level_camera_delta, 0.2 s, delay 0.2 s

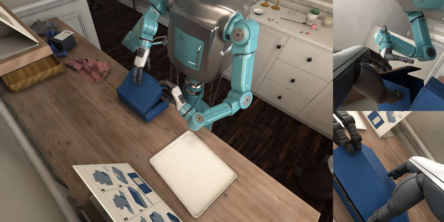R -98 619 693, 1 100 3, -43 3 -90, 96, tips 15 -11 123, 21 100 126, 4 105 125. L -3 643 607, -79 34 51, 8 89 -45, 52, tips 15 -17 125, 21 -81 126, 4 -85 125. Base. Camera 1575, 2 80 60, 100 -3 0

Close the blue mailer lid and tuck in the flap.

R499503499499498500495t500506501i500500499m500497500 L499500500500500500498t499499499i500500500m499503501
